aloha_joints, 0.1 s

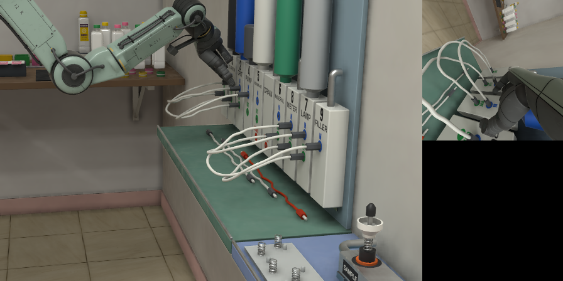R joints -3 29 93 28 -82 -86, 756 128 197, 60 -12 -79, 14 99 -5, 48, tips 20 10 147, 20 102 149, 8 53 90, -13 48 79. Torso joints 690. Camera 163 -1747 552, 27 93 -26, 96 -28 2
[-0.060, 0.505, 1.630, 0.487, -1.431, -1.503, 0.42, 0.020, 0.010, 0.147, 0.020, 0.102, 0.149, 0.008, 0.053, 0.090, -0.013, 0.048, 0.079, 0.690]

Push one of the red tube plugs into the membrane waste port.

[0.006, 0.481, 1.665, 0.574, -1.457, -1.554, 0.56, 0.022, -0.001, 0.149, 0.020, 0.114, 0.150, 0.008, 0.053, 0.090, -0.013, 0.049, 0.080, 0.689]
